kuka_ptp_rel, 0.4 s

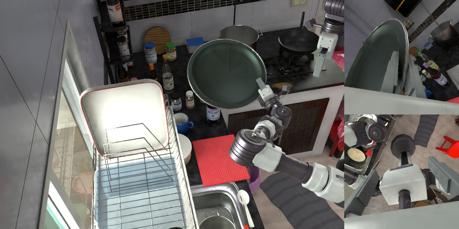R joints 170 11 -128 72 37 115 -94, 306 -49 838, 0 0 -100, 0 -100 0, 104. L joints 112 21 -117 125 24 -60 -147, 555 -115 618, 75 -66 8, -26 -40 -88, 13. Torso joints 930. Camera 120 984 1579, 47 -53 -71, -80 -59 -8

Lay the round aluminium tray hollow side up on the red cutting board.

R: PTP_REL {A1 -0.03, A2 -0.02, A3 0.14, A4 -0.14, A5 -0.14, A6 0.12, A7 -0.03}
L: PTP_REL {A1 -12.85, A2 -5.14, A3 -5.86, A4 -6.01, A5 8.03, A6 3.53, A7 -9.50}
L: GRIP(0.0)
